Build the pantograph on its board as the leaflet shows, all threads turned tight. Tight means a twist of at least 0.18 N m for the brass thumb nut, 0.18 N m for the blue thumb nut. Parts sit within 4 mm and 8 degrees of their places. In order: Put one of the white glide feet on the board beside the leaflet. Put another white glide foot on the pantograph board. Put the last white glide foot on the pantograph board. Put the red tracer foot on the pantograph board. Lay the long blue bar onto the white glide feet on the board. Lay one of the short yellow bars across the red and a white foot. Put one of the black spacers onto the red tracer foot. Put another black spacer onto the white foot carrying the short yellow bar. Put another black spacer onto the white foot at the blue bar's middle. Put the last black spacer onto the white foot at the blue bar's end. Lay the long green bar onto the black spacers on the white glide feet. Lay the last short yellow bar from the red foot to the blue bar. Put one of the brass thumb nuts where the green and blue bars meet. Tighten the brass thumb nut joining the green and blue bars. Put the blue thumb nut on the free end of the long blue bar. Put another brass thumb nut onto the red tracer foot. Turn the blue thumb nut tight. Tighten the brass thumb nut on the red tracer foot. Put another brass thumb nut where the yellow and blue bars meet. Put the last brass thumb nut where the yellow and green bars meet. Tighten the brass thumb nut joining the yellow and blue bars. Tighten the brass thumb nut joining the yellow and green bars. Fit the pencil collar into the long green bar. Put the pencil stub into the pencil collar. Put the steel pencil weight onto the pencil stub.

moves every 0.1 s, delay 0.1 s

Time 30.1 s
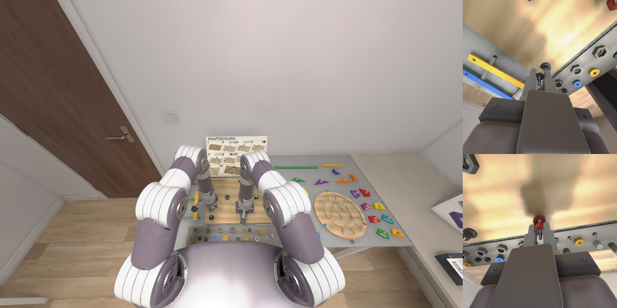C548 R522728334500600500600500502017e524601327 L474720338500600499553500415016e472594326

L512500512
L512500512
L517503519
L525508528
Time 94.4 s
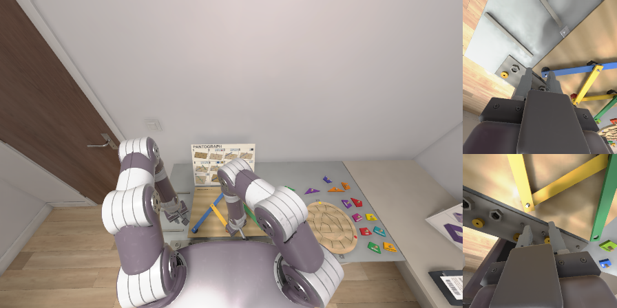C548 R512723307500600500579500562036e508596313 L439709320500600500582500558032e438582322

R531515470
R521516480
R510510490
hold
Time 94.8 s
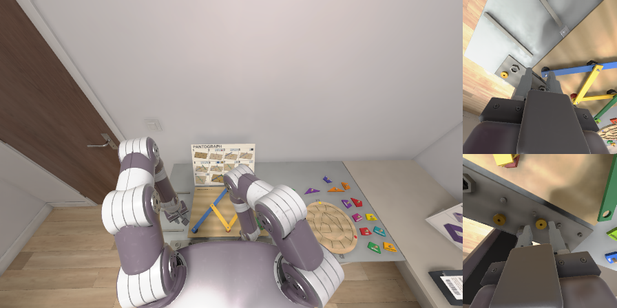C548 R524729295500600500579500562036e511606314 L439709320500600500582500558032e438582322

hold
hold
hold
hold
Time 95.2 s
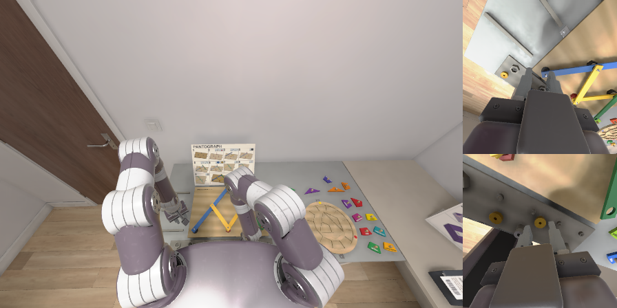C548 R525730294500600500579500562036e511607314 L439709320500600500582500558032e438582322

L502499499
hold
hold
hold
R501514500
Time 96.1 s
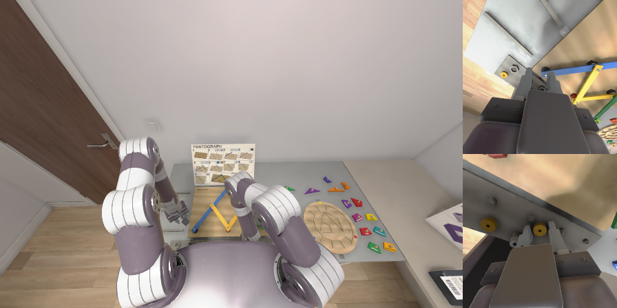C548 R525738295500600500579500562036e512614314 L439709320500600500582500558032e438582322

hold
hold
R501499499500500500464
hold
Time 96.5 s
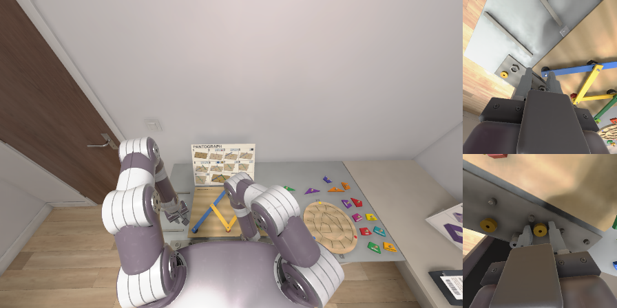C548 R525738295500600500579500562036e511615314 L439709320500600500582500558032e438582322

hold
hold
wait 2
R501494499
R500487501500497500500
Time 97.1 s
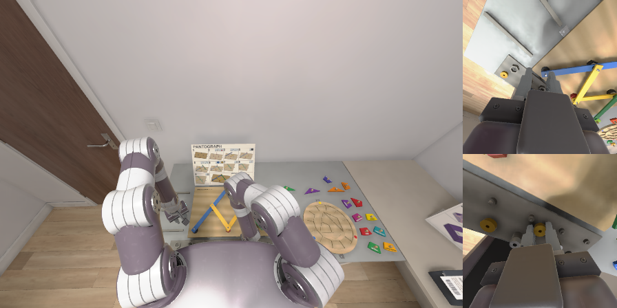C548 R525738295500600500579500562024e511615314 L439709320500600500582500558032e438582322

R496477513500483500500
R492471526500467500500
R489477539500459500500
R486487547500457499500
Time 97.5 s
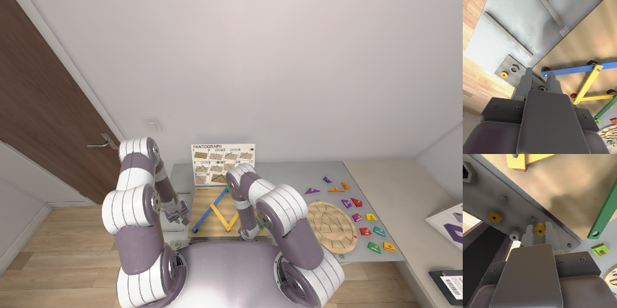C548 R523728302500600500556500583024e513605316 L439709320500600500582500558032e438582322

R485492550500457499500
R484493550500457500500
R484493550501457500500
R484493550501457500500
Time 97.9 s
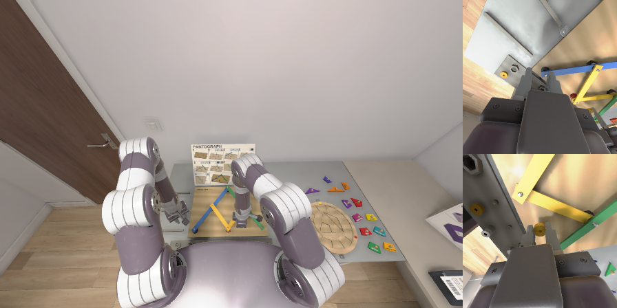C548 R516725323500600499497501600024e517598320 L439709320500600500582500558032e438582322

R485493549501458500500
R485493549501458500500
R485494550501457500500
R485495550501457500500
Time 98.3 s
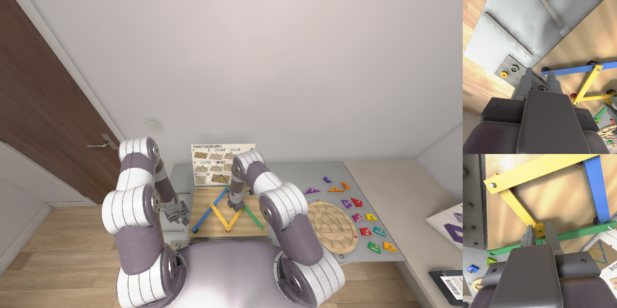C548 R509723343500600500441500580024e518598325 L439709320500600500582500558032e438582322

R485496550501457500500
R485495550501457500500
R485495550501457500500
R485497548501459501500
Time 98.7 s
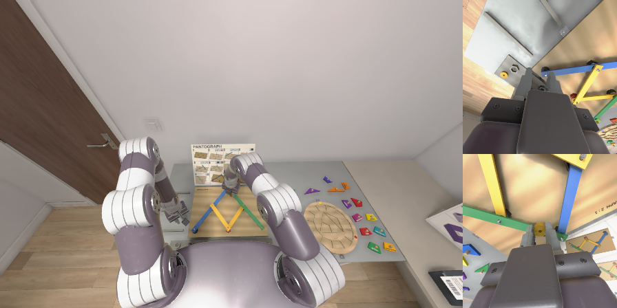C548 R503721364501600500405501531024e519605328 L439709320500600500582500558032e438582322

R488500538501466501500
R492503526501474500500
R496503513501486500500
hold
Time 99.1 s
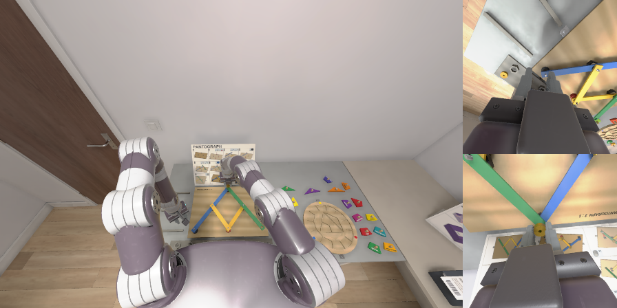C548 R498722379501600500401501487024e519618330 L439709320500600500582500558032e438582322

hold
hold
hold
R501502499
R501506500
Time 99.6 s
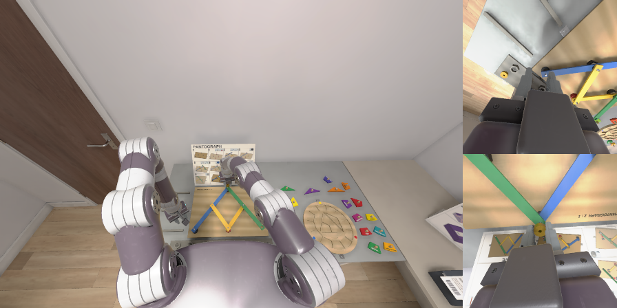C548 R498722380500600500401500485024e519620330 L439709320500600500582500558032e438582322

R501509500
R501510499
R501506499
R501502499
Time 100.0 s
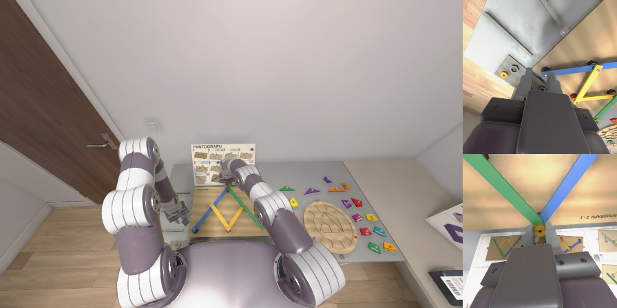C548 R498726380500600500401500486024e520625330 L439709320500600500582500558032e438582322

hold
hold
R501500499500524500504
R501500499500549501500
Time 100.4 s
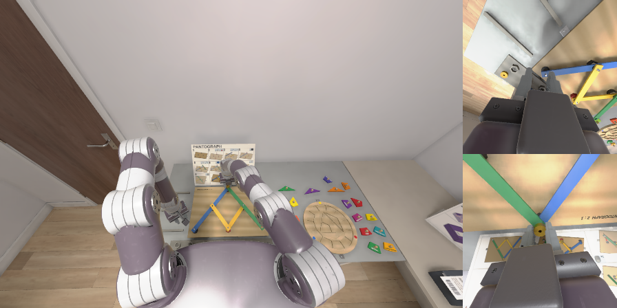C548 R498726380500600500401500486024e520626330 L439709320500600500582500558032e438582322

R501500499500561501500
R501500499500562500500
R500500499500562500500
R500500499500563500500
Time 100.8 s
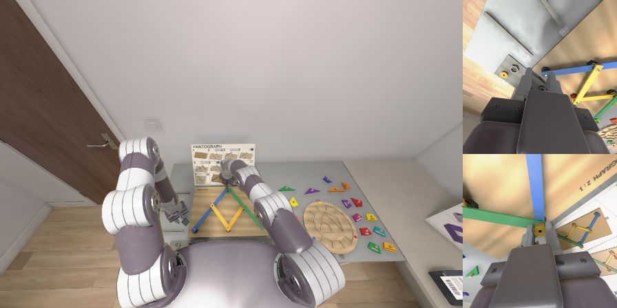C548 R498726380500600500419500558024e520626330 L439709320500600500582500558032e438582322

R500500499500562501500
R500500499500562501500
R500500499500562501500
R500500499500562501500
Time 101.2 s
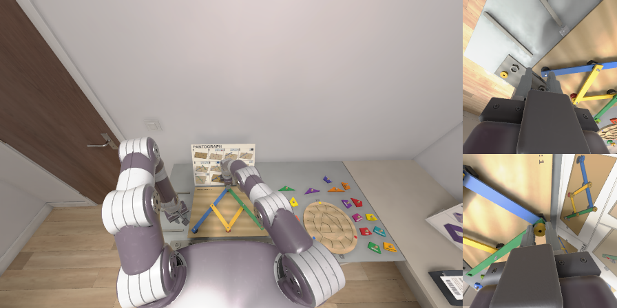C548 R498726380500600500494500600024e520626330 L439709320500600500582500558032e438582322

R500500499500562501500
R500500499500562501500
R500500499500562501500
R500500499500562501500
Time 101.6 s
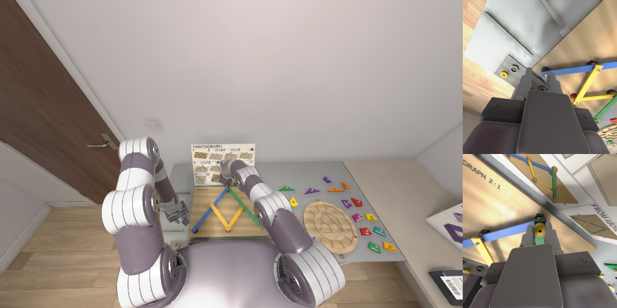C548 R498726380500600500574500568024e520626330 L439709320500600500582500558032e438582322

R500500499500562501500
R500500499500562501500
R500500499500562501500
R500500499500562501500
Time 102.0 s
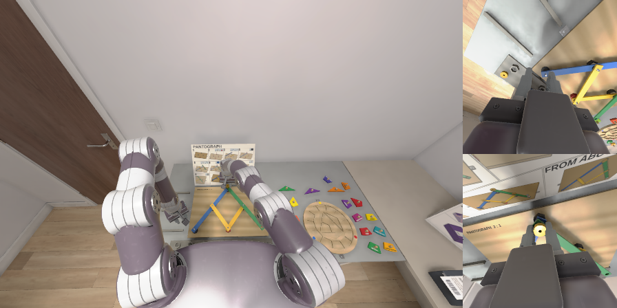C548 R498726380500600500599500486024e520626330 L439709320500600500582500558032e438582322

R500500499500562501500
R500500499500562501500
R501500499500562501500
R501500499500562501500
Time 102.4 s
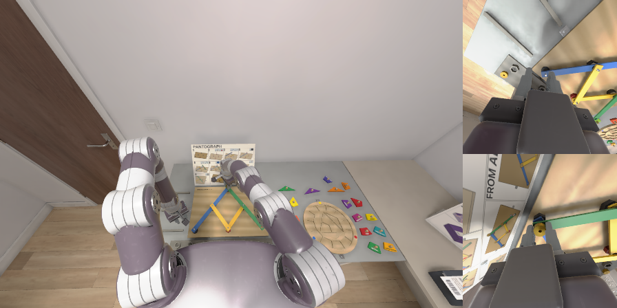C548 R498727380500600500552500414024e520626330 L439709320500600500582500558032e438582322

R501500499500562500500
R500500499500562500500
R500500499501562500500
R501500499501557500500
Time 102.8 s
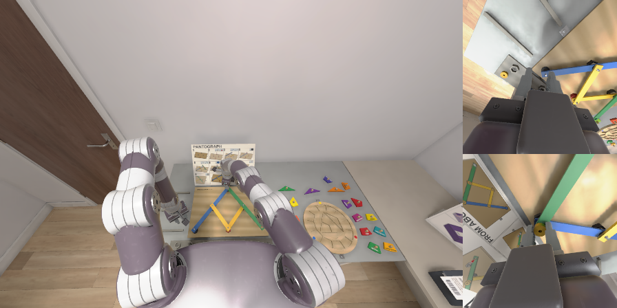C548 R498727380500600500466500406024e520627330 L439709320500600500582500558032e438582322

R501500499500537501500
R501500499500515501500
hold
hold
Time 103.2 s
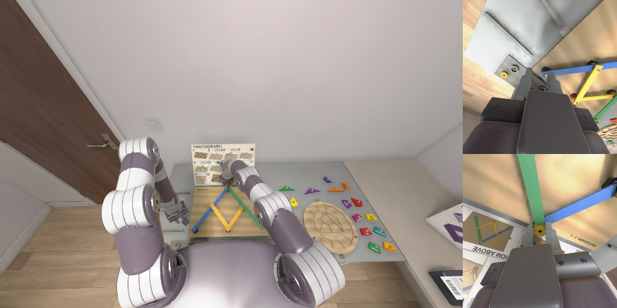C548 R498727380500600500422500438024e520626330 L439709320500600500582500558032e438582322

R500500499500475500511
R500500499500450500500
R501500499501438500500
R501499499501438500500
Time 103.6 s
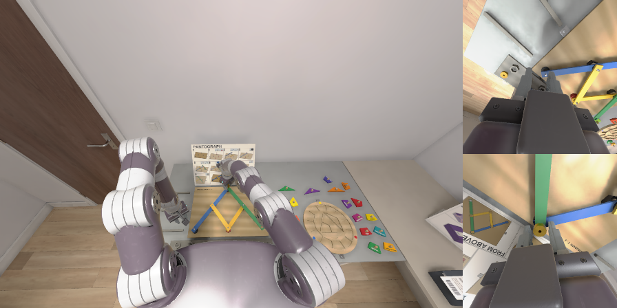C548 R498727380500600500446500416035e520627329 L439709320500600500582500558032e438582322

R501499498501438500500
R501498499500438500500
R501499499500438500500
R501499499500439500500
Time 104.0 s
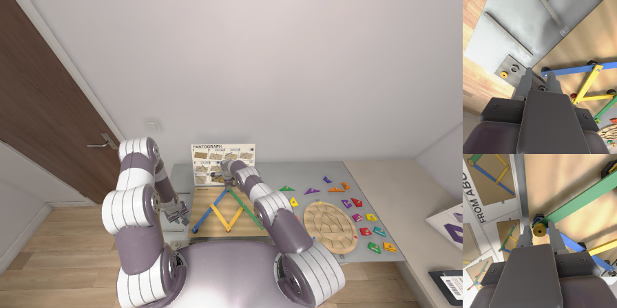C548 R498727380500600500532500405035e520626329 L439709320500600500582500558032e438582322

R501499499500439500500
R501498499501438500500
R501499498501438500500
R501499498500438499500
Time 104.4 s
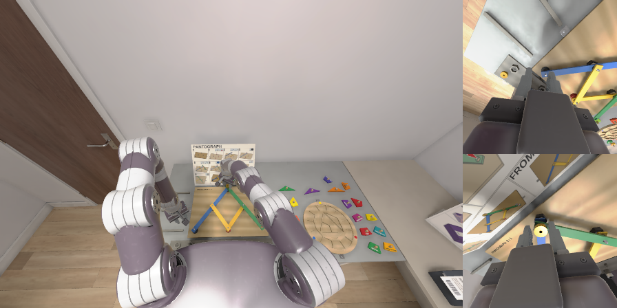C548 R498727380500600500593500464035e520627329 L439709320500600500582500558032e438582322

R501499499500438499500
R501499499500438500500
R501499499500438500500
R501499499501439500500
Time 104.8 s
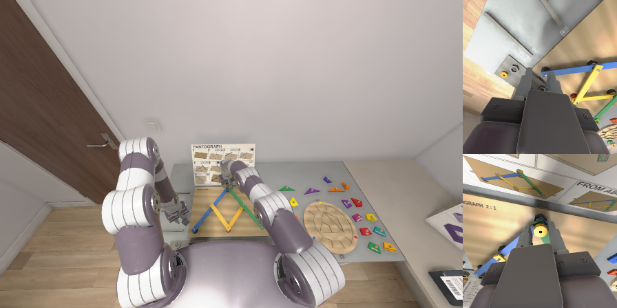C548 R498727380500600500587500550035e520627329 L439709320500600500582500558032e438582322

R501499498501438500500
R501499498500438500500
R501498499500438500500
R501499499501438500500
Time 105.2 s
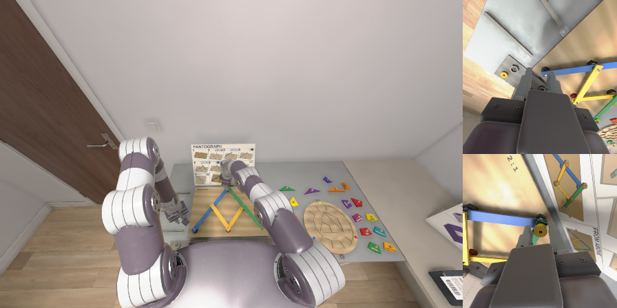C548 R498727380500600500516500599035e520627329 L439709320500600500582500558032e438582322

R501499499501438500500
R501499499501439499500
R501499499501439499500
R501499499500439500500
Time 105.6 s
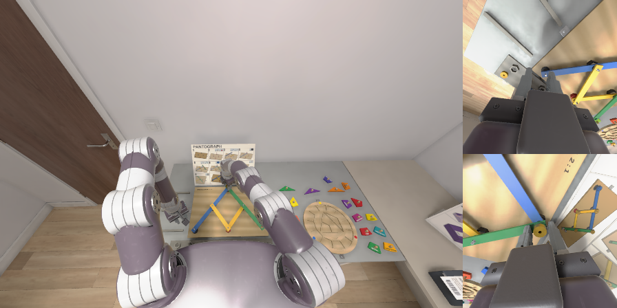C548 R498727380500600500434500575035e520627329 L439709320500600500582500558032e438582322

R501499499500438500500
R501499499500442500500
R501498499500463500500
R501498499500486500500
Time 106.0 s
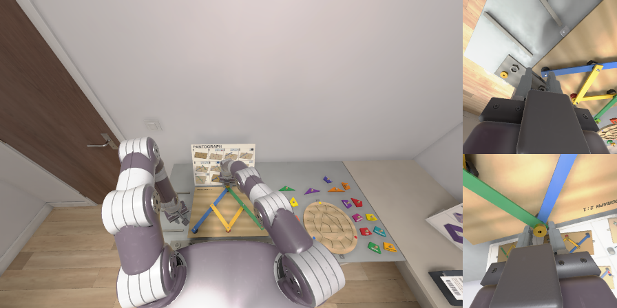C548 R498727380500600500400500498035e520627329 L439709320500600500582500558032e438582322

hold
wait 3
R501499498
hold
hold
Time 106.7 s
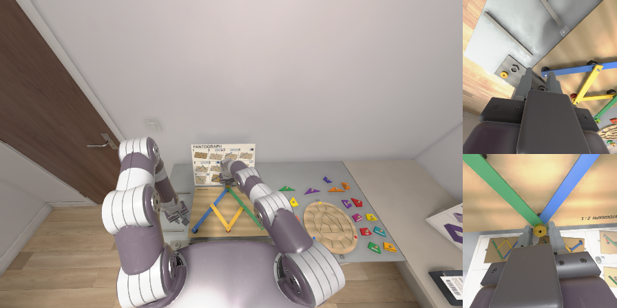C548 R498727380500600500401500486035e520627329 L439709320500600500582500558032e438582322

hold
R501499498500524500485
R501499498500549500500
R501499499500561501500
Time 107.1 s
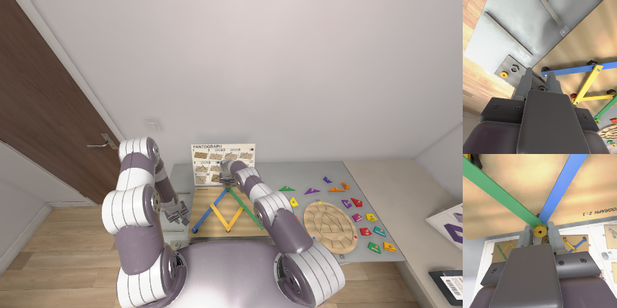C548 R498727380500600500400500508024e520627329 L439709320500600500582500558032e438582322

R501499499500562501500
R501499499500562500500
R501499499500562500494
R501499498500562500500
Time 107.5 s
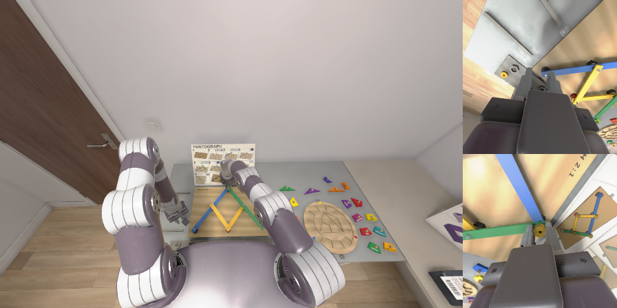C548 R498727380500600500443500582024e520627329 L439709320500600500582500558032e438582322

R501499498500561500500
R501499498499562500500
R501499498499562501500e500500501
R501499498500562501500
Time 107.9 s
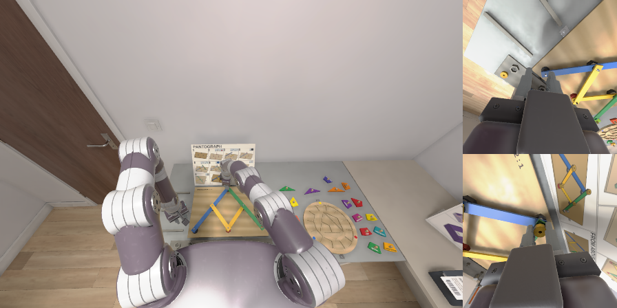C548 R498727380500600500527500596024e520627329 L439709320500600500582500558032e438581322

R501499498500561501500
R501499498499562501500
R501499498499562501500
R501499498499562501500
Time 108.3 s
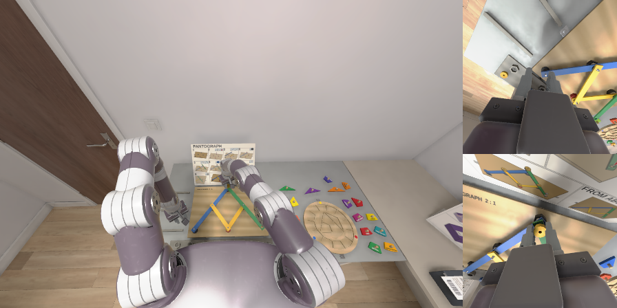C548 R498726380500600501592500540024e520625329 L439708320500600500582500558032e438581321

R501499498499561501500
R500499498499562501500
R500499498500562501500
R500499498500562501500
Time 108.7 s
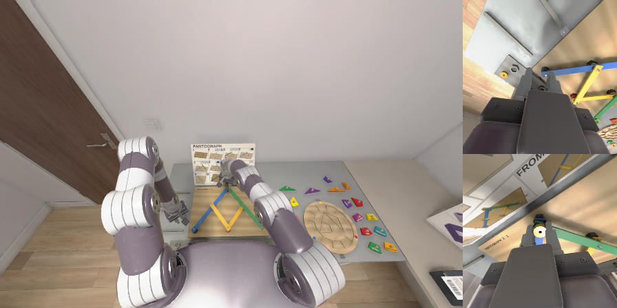C548 R498726380500600500589500454024e520625329 L439708320500600500582500558032e438581321

R500499498500562501500
R500499498499562501500
R500499498500561501500
R500499498500561501500
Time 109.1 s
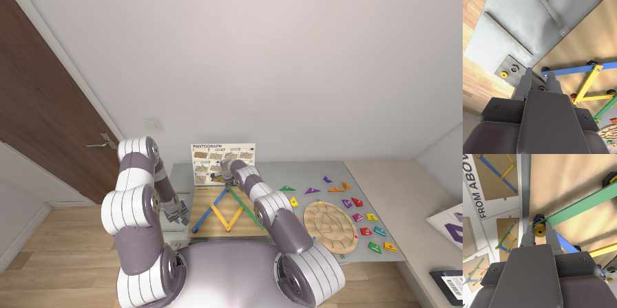C548 R498726380500600500520500402024e520625329 L439708320500600500582500558032e438581321

R500499499500562501500
R500499499499562501500
R500499499500558501500
R500499499500538500500
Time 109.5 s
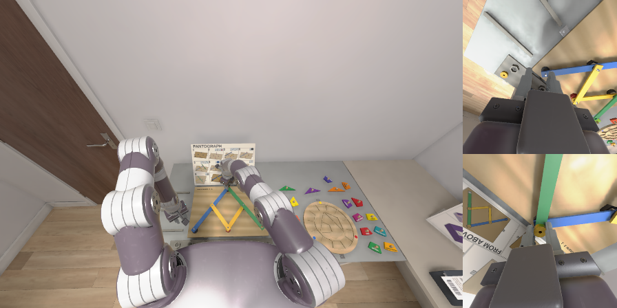C548 R498726380500600500438500422024e520625329 L439708320500600500582500558032e438581321

R500499499500515500500
hold
hold
R501499499500475501511
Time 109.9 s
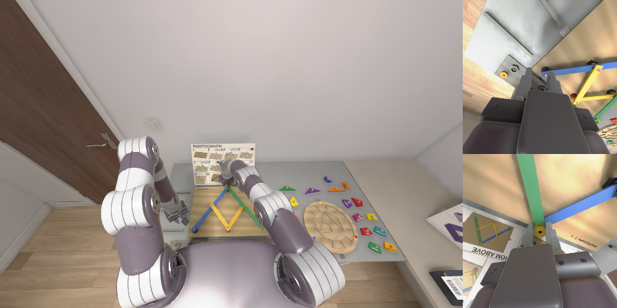C548 R498726380501600500422500438024e520626329 L439708320500600500582500558032e438581321

R501499499500451500500
R501499499501439500500
R500498499501438500500
R501498498500438500500
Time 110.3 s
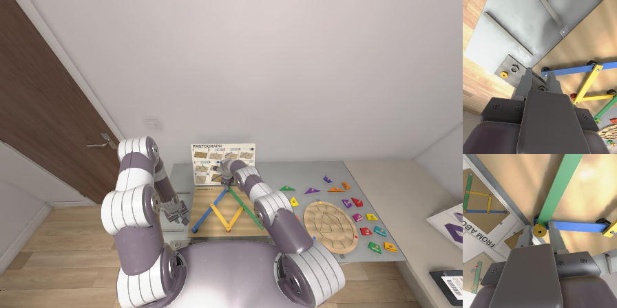C548 R498726380500600501477501403035e520626329 L439708320500600500582500558032e438581321

R501499498500438500500
R501499499500438500500
R501499499500439500500
R501499498500438499500
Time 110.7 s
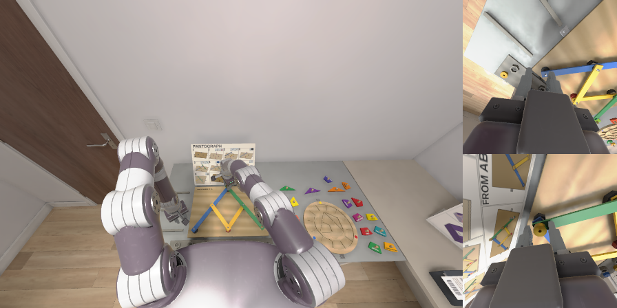C548 R498726380500600500561500420035e520625329 L439708320500600500582500558032e438581321

R501499498500438500500
R501499499500438500500
R501499499500439500500
R501499499501438500500
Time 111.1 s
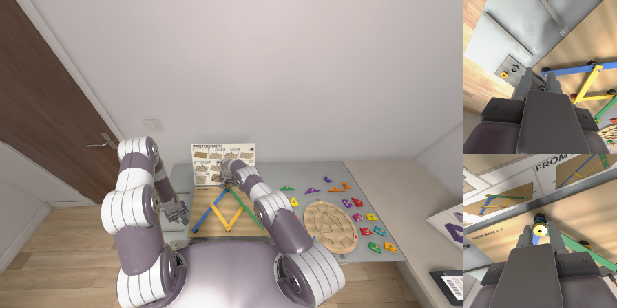C548 R498726380500600500600500497035e520626329 L439708320500600500582500558032e438581321

R501499499501438500500
R501499499501438499500
R501499499500439499500
R501498499500438500500
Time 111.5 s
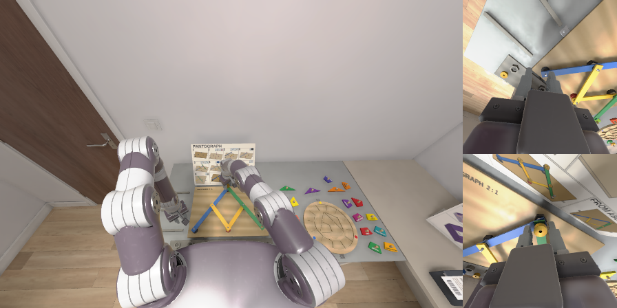C548 R498726380500600500566500575035e520625329 L439708320500600500582500558032e438581321

R501499499500438500500
R501499499501438500500
R501499499501439500500
R501499499500438500500
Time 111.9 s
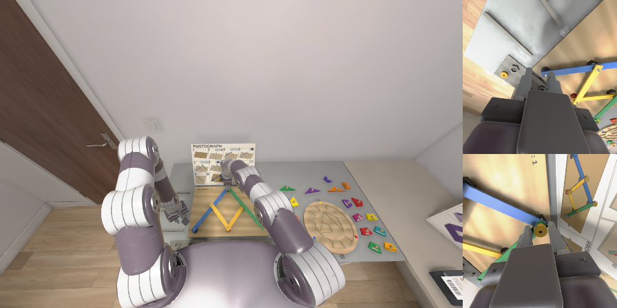C548 R498726380500600500483500599035e520626329 L439708320500600500582500558032e438581321

R501499499500438499500
R501499499501438500500
R501499498501439500500
R501499498500438500500
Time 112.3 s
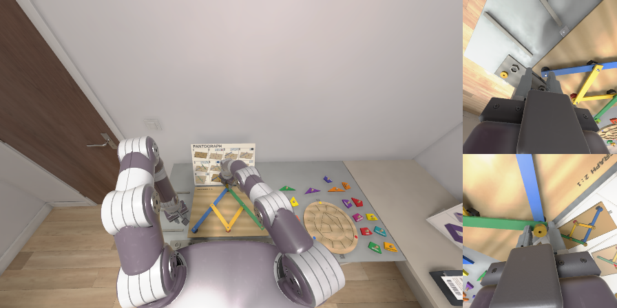C548 R498726380500600500413500549035e520626329 L439708320500600500582500558032e438581321

R501498499500442500500
R501498499500463500500
R501499499501486500500
hold
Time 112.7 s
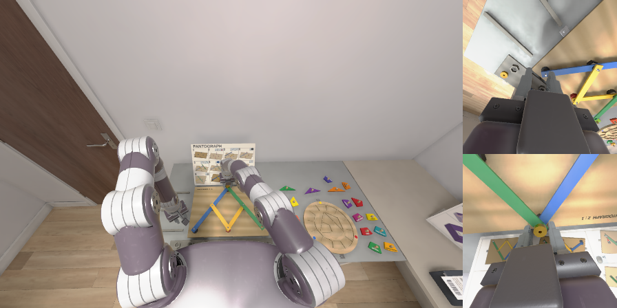C548 R498726380500600500401500486035e520626329 L439708320500600500582500558032e438581321

R501499499500500500500
hold
hold
R501499499500525500485
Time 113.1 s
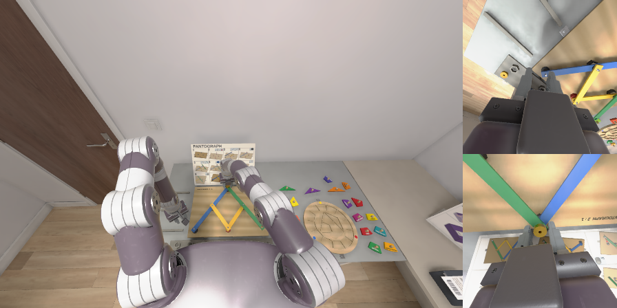C548 R498726380500600500401500485035e520626329 L439708320500600500582500558032e438581321

R501499499500549501500
R501499498500561501500
R501499499500562500500
R501499499500562500493
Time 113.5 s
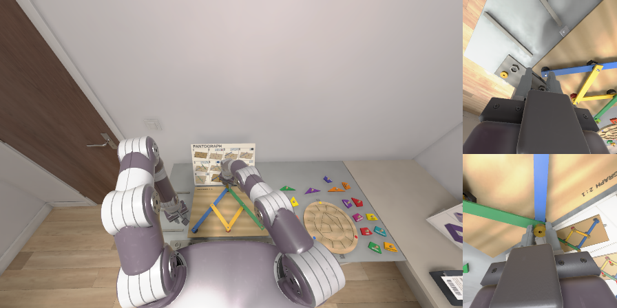C548 R498726380500600500413500550024e520626329 L439708320500600500582500558032e438581321

R501499498500561500504
R501499498500561500500
R501499498499562500500
R501499498499562501500
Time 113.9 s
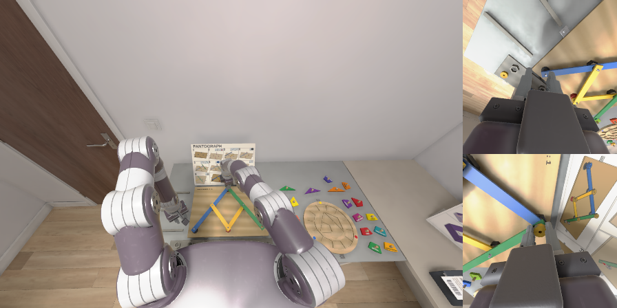C548 R498726380500600501483500599024e520625329 L439708320500600500582500558032e438581321

R501499498500562501500
R501499498500562501500
R501499498499562501500
R501499498499562501500
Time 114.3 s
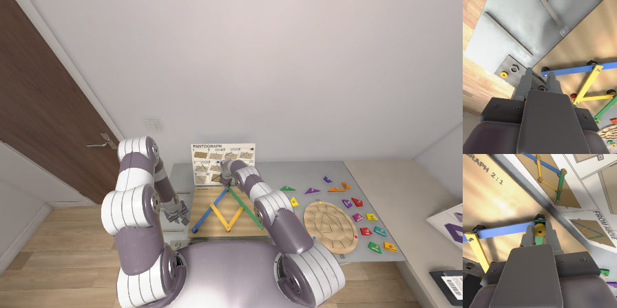C548 R498726380500600501566499575024e520625329 L439708320500600500582500558032e438581321

R501499498499561500500
R500499498499561500500
R500499498500562501500
R501499498500562501500
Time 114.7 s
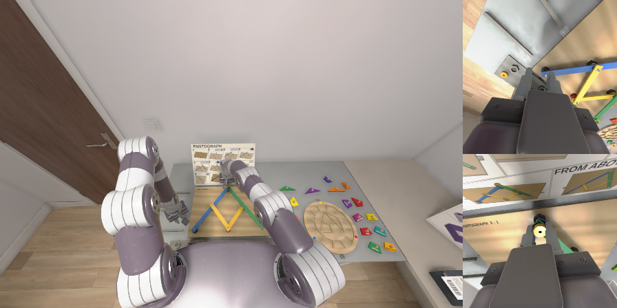C548 R498726380501600500600499497024e520626329 L439708320500600500582500558032e438581321

R501499498500562501500
R500499498500562501500
R500499498500562501500
R500499498500562501500
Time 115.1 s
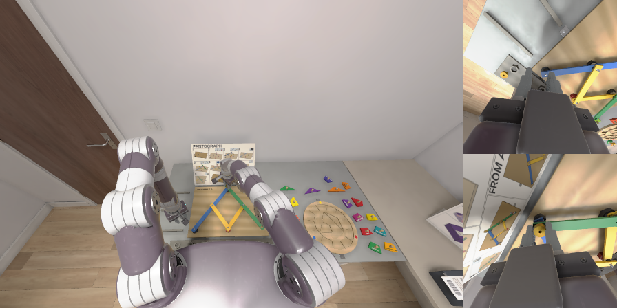C548 R498726380501600501561500421024e520626329 L439708320500600500582500558032e438581321

R500499498500562501500
R500499498500562501500
R500499499500561501500
R500499499500561501500
